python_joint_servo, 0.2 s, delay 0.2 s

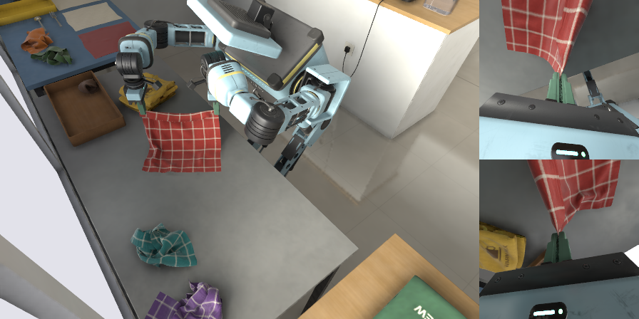R joints 134 28 -86 81 97 -100 -90, 585 -161 157, 1 -1 -100, 60 80 0, 2. L joints 139 17 -83 117 109 -93 65, 359 12 159, 0 0 -100, -60 -80 0, 2. Torso joints 315. Base. Camera 845 805 954, -39 -52 -76, -80 60 0
right.servo_j([2.331, 0.496, -1.500, 1.420, 1.689, -1.752, -1.566])
right.gripper.move(0.002)
left.servo_j([2.424, 0.291, -1.451, 2.040, 1.894, -1.621, 1.135])
left.gripper.move(0.002)
torso.move(0.315)
base.move(0.000, 0.000, 0.000)

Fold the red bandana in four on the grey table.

right.servo_j([2.338, 0.511, -1.509, 1.442, 1.696, -1.754, -1.560])
right.gripper.move(0.005)
left.servo_j([2.425, 0.278, -1.452, 2.043, 1.896, -1.617, 1.151])
left.gripper.move(0.005)
torso.move(0.313)
